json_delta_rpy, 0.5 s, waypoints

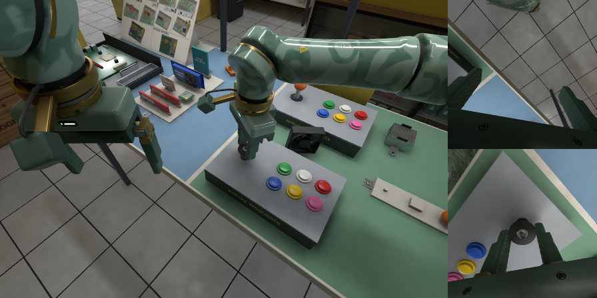R 479 -51 86, 1 0 -100, 94 34 1, 36. L 350 160 202, 0 0 -100, 0 100 0, 110. Base. Camera 165 0 464, 63 0 -77, 0 -100 0

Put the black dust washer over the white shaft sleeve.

{"right": {"position": {"x": 0.5, "y": 0.0, "z": -20.8}, "grip": 0.23}, "left": {"position": {"x": 0.0, "y": -0.2, "z": 0.0}}}
